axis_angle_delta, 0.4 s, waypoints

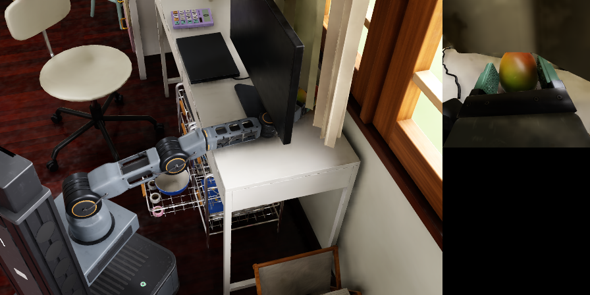R 735 -457 814, 97 -24 5, -24 -97 -1, 72. Camera -553 -879 1911, 60 35 -71, 50 -86 0

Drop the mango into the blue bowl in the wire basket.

position: -12.1 -9.0 0.1; rotation: 0.03 0.02 1.00 7.6; gripper: 6.9
